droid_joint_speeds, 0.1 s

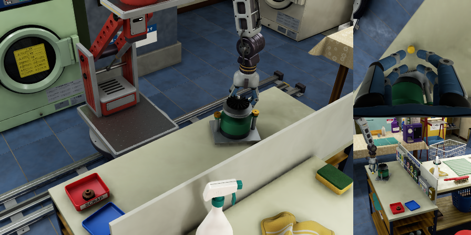R joints -14 68 97 0 15 -31, 705 135 44, 0 0 -100, 70 71 0, 21, tips 19 -20 146, 18 18 146, -18 18 146, -18 -18 146. Torso joints 565. Base. Camera 1548 -766 911, -65 45 -61, 57 82 0

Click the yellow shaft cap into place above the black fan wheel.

[0.00, 0.00, -0.01, 0.01, 0.00, -0.01, 0.80, 0.000, 0.000, 0.000, 0.000, 0.000, 0.000, 0.000, 0.000, 0.000, 0.000, 0.000, 0.000, 0.000, 0.000, 0.000, 0.00]
